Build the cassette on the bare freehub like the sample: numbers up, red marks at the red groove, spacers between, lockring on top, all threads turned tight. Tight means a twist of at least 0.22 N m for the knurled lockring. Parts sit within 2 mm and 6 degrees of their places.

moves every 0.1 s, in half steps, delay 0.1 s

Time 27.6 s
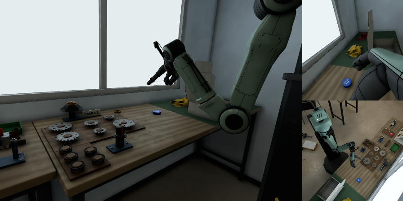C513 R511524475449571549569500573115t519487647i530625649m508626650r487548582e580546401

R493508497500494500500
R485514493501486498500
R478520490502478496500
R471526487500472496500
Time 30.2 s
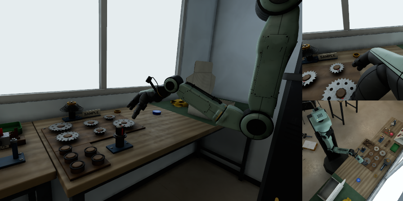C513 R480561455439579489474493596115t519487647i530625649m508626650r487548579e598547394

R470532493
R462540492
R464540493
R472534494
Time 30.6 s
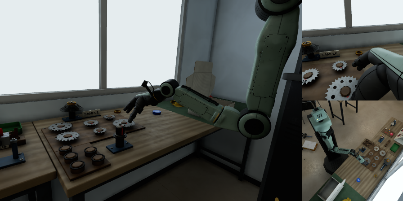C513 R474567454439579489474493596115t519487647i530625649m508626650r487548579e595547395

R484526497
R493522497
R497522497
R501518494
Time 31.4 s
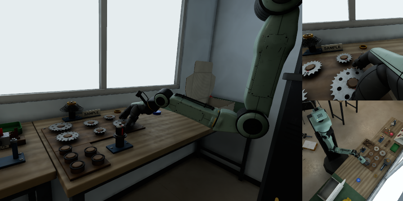C513 R470577451439579489474493596115t519487647i530625649m508626650r487548579e594547396

Rt500502501i500496501m500498500
Rt500505501i500492501m500495500
Rt500505501
Rt500505501i500495500m500499500
Ri500497500m500501500
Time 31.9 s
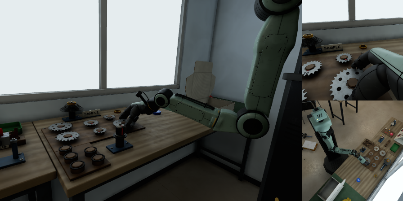C513 R470577451439579489474493596111t520490648i530619650m508624650r487548579e594547396

Rt500499500i500499500m500499500
Rt500502501i500499500m500495500r500500499
Rt500507502i500497501m500494501r500500496
Rm500494501
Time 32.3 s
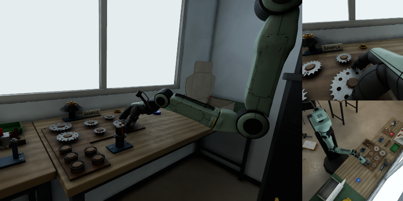C513 R470577451439579489474493596108t520492649i531616650m508623649r487548579e594547396

Rt499507502i500496501m500493501r500500496
Rr500500497
Rr500500497
Rr500500497
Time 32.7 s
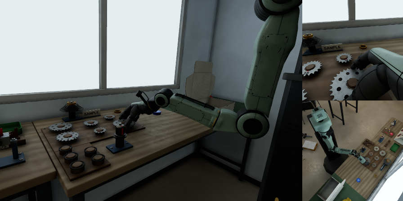C513 R470577451439579489474493596104t520495650i531614651m508622650r487548573e594547396

Rr500501497
hold
Ri499498500r500501497
R497500501
R496496505
R498486504r499502499
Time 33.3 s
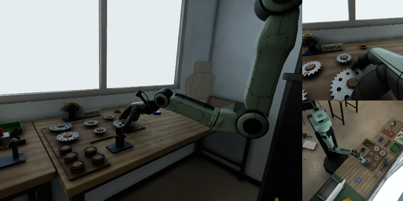C513 R470576451439579489474493596104t520495650i531613651m507622650r487550569e594547396

R499472502
R499460497t500506501r499502499
R501450494500502500500i500499500
R502434486t500502500i500498500m500498500
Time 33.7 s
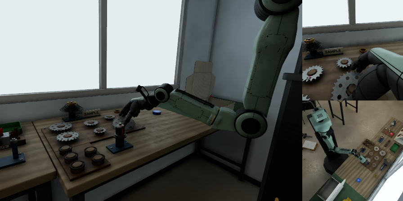C513 R470570451439579489474493596095t520501651i530612651m508617651r486552568e593547396

R503422475500504500500t500491498i500504499m500501499r501499502
R501448478t500494498m500500499r501496512
Rt500495499i500503500
Rt500497499i500501500
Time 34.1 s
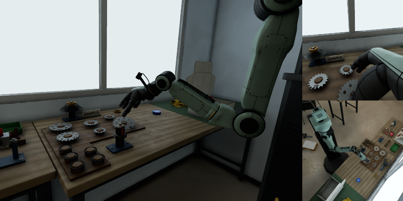C513 R470557447439579491476493597101t520495649i530615650m508616650r487549574e591547397

R500500500t500500499
Rt510507501i501506498m500501500
Rt546534498i502523492m500515500r500499512
Rt568566481i503538482m499537495r497517547
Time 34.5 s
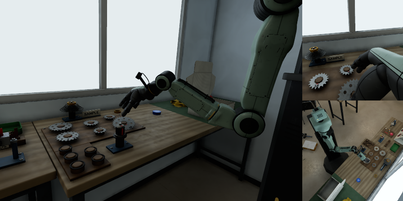C513 R470557447439578491476493597100t526498650i531619649m508617650r487548580e591547397

Rt557592457i503543474m498550485r493571562
Rt509596444i502530478m498548474r491621525
Rt479568457m499525483r494603493
Rt486528480i500508492m499510491
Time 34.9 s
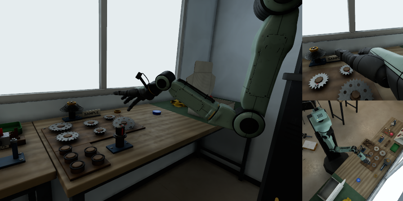C513 R470557447439578491476493597047t589603602i534665623m506674631r478641640e591547397

Rt493506497i498497503m500498502
Rt499488509i491468524m499468519r501485511
Rt488473516i488426535m500406513r503433521
Rt475458512i492402523m501386474r507390490
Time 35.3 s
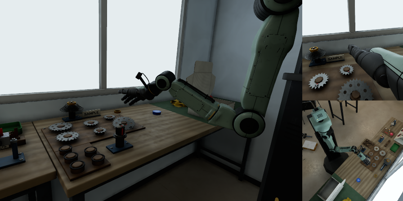C513 R470557447439578491476493597021t574614598i528650636m505658641r478658630e591547397

Rt461449498i498423506m503415442r508403451
Rt466460490i501461497m502467450r502450438
Rt478476493i500491498r501489467
Rt491492495i500496499m500499495r501499488
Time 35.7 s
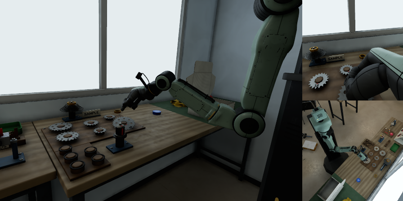C513 R470557447439579491476493597000t537558603i523562650m508553592r486548586e591547397

Rt497499496i500496499r501500496
R499500502503496497500t498498498
R499502506507490494500t498498498i500497499
R498504510509482491500t498500498
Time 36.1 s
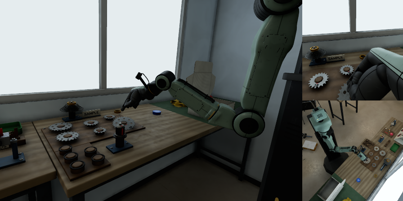C513 R470557448440580491474491596000t529553598i523560650m508552590r487548580e591547397

R497506512512476488500
R497506512515472487500
R497506512515470487500
R497506512515470487500
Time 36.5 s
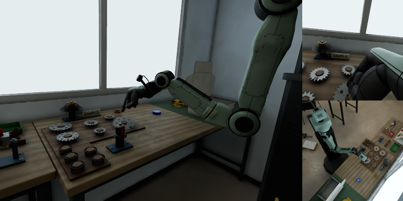C513 R470559450450586488455486588000t528553597i523557649m508552590r487548580e588547398

R497506512516470485500
R497506512516472485500
R497506512517472486500
R495506511517470488500
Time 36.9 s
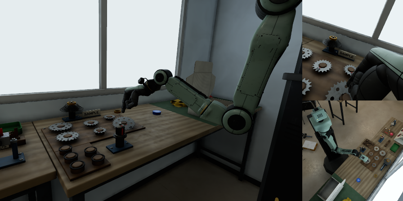C513 R469561453463592490435482574000t528553596i523557649m508552590r487548580e584546401

R497506512515470487500
R497506512516470485500
R496508509516470485500
R495506511516472485500
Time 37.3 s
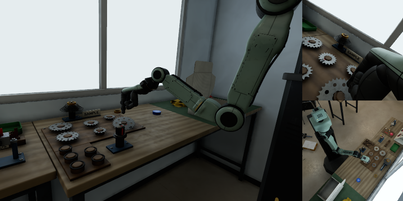C513 R469563456475597494418482554000t528553596i523557649m508552590r487548580e579546405

R498508510516472485500
R498506510516470485500
R498508510516470485500
R496506509515472487500
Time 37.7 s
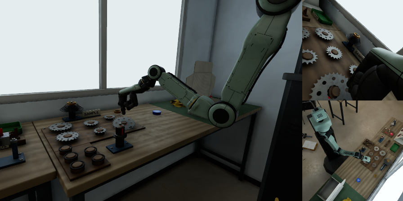C513 R469565458487599502406487532000t528553596i523557649m508552590r487548580e574544409

R498508510515472487500
R498506510516472485500
R498508510515472487500
R497510507511478490500
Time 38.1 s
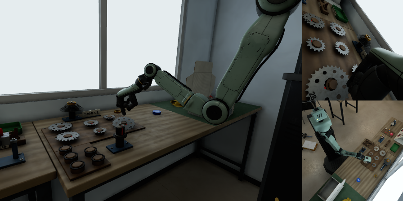C513 R469566461496599512401495509000t528553596i523557649m508552590r487548580e569542413

R498514504508486493500
R499516502504492495500
R501522503
R499518502
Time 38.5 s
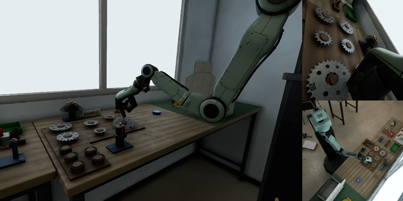C513 R468570462500598517400500499000t528553596i523557649m508552590r487548580e566541414

R500512500
R500510500
R501510503
R501508503i500501500
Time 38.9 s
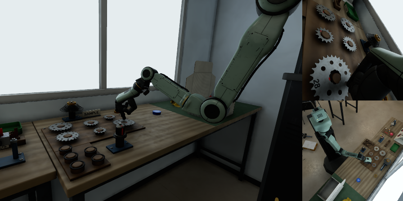C513 R468573462500599517400500499000t528553596i523557649m508552590r487548580e567542414

R499508502
hold
R499500502i500502501
R499494502i499503501
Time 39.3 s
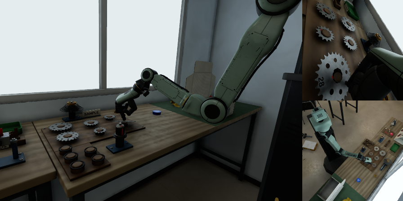C513 R468574463500599517400500499000t528552597i523557649m508552590r487548580e567542414

R501490503
R501490503
R499488502
R500482496
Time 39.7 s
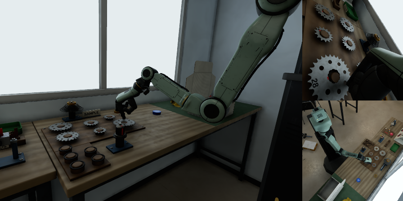C513 R468572463500599517400500499000t528553596i523559649m508552590r487548580e567541414

R500476489i500499500
R502474470
R504472447
R507478442
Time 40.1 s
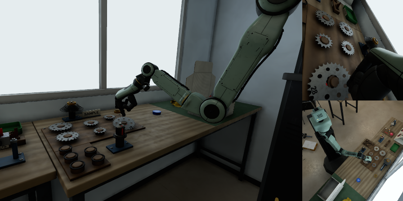C513 R469567458500599517400500500000t528553596i523558649m508552590r487548580e566541413

R504482451
R502490470
hold
hold
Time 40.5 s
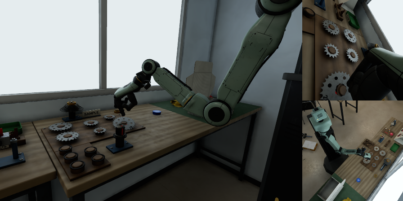C513 R470563449500598517400500500000t528553596i523558649m508552590r487548580e568543409

hold
hold
R497506521
R493512541
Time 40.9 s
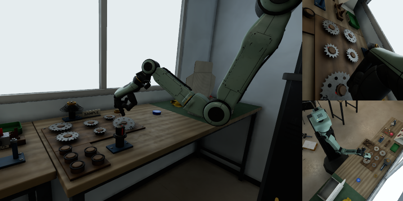C513 R469564450500599517400500499000t528553596i523558649m508552590r487548580e568543409

R491518549
R494522548
R494524532
R497526516
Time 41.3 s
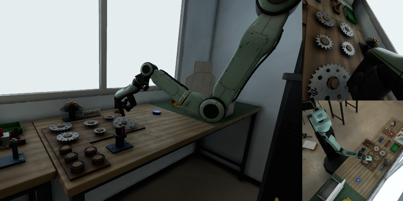C513 R468568460500599517400500500000t528553596i523558649m508552590r487548580e566541413

R500522504
R502516501
R500514500i500499500
R499514502i500498500
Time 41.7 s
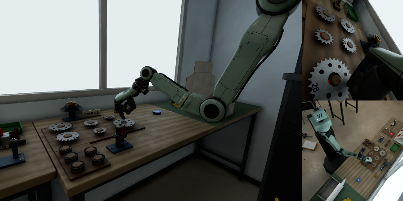C513 R467572461500599517400500499000t528553596i523558649m508552590r487548580e566541414

R499512502i500499500
R501508503
R500504504
R498502504
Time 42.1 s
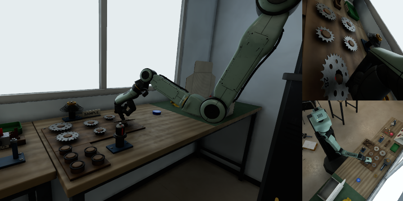C513 R467575462500599517400500499000t528553596i523557649m508552590r487548580e567542414

R498502505i500499500
hold
R498498504i500501500
R499496502
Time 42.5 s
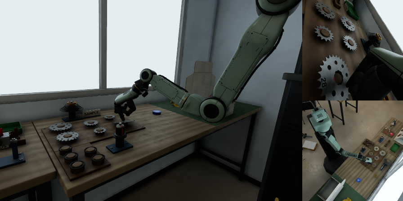C513 R467575463500599517400500500000t528553596i523557649m508552590r487548580e566541414

R501492503
R502488501i500502501
R501484498
R500480496
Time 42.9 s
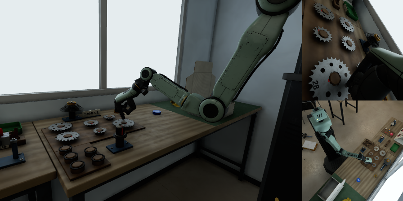C513 R467573463500599517400500500000t527553597i523557649m508552590r487548580e566541414

R502470490i499500500
R505460485
R506462476
R507470475
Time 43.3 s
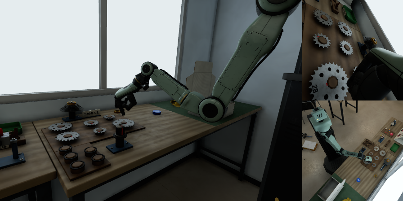C513 R468565461500599517400500500000t528553596i523558649m508552590r487548580e565541414

R504484482
hold
hold
hold
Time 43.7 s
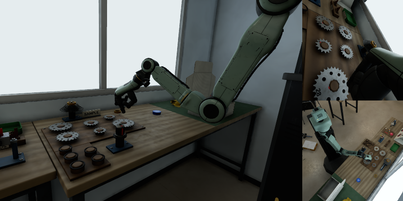C513 R468562457500599517400500500000t528553596i523558649m508552590r487548580e565541413

hold
R502480501
R502460501
R500450500496508505500
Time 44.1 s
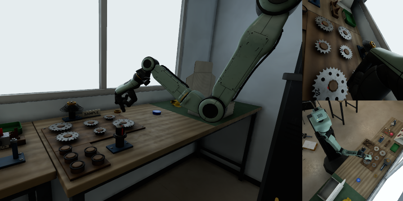C513 R469559457500599517400500499000t528553596i523558649m508552590r487548580e565541414

R500450500492516507500
R500466500489522510500
R502484501488526512500
R503494499488526512500
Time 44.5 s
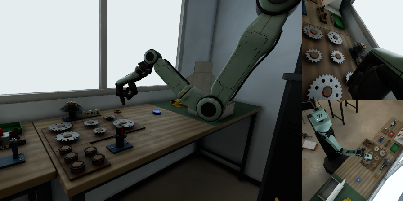C513 R468551457495599511401494513000t528553596i523558649m508552590r487548580e563540415

R501494498487526514500
R503494499485526513500
R503494499486526511500
R503494499488524512500
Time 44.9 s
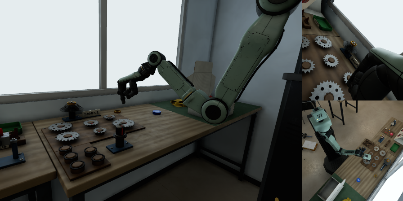C513 R469549457487599502407487534000t528553596i523558649m508552590r487548580e567542412

R501496498491522511500
R501496498492518507500
R501496498495512506500
hold
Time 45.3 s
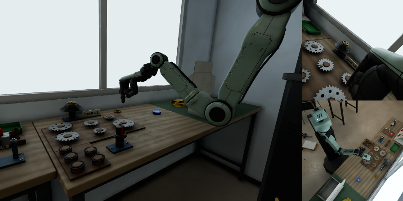C513 R468548456479598497414483549000t528553596i523558649m508552590r487548580e571543410

hold
R499500502500500500500
hold
hold
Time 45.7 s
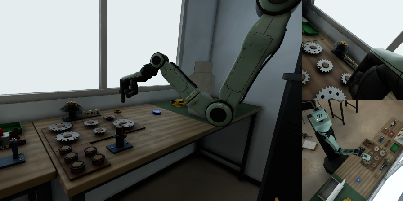C513 R468548456478598497415482550000t528553596i523558649m508552590r487548580e571543410

Rt500501506i499508502m500500504
Rt497490535i499530506m499503523
Rt494462551i501551503m499528548
Rt493440542i505555499m500564552
Rt495447519i507534497m501561534
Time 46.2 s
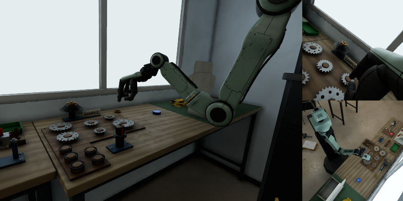C513 R468548456478598497415482550027t523533641i523594654m506565628r487548580e571543410

Rt498468501i503521496m502540511
Rt499488497i504510497m501518500
Rt500495498m501510499
Rm500507500
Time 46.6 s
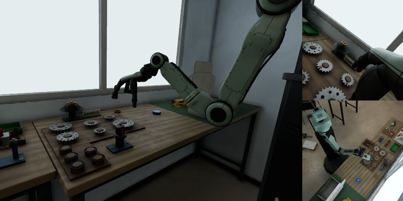C513 R468548456478598497415482550114t520489648i529623650m508621650r487548580e571543410

Rt500498500
R503502499497504501500
R504508500494510504500
R509512500492516507500
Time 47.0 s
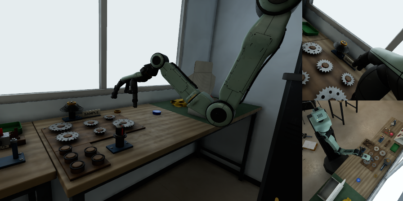C513 R469548456477597496416483552115t520487647i530625649m508626650r487548580e572543410

R512518499490524513500
R514522498487528514500
R513522499484530515500
R513522499484530515500
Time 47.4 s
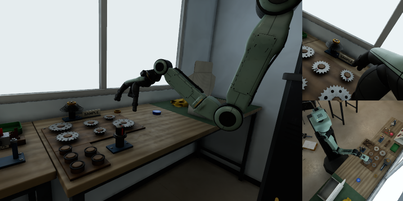C513 R471552456467594493430481568115t520487647i530625649m508626650r487548580e578545405

R514524498484530515500
R514524498484530515500
R514524498485530513500
R514526498487530514500
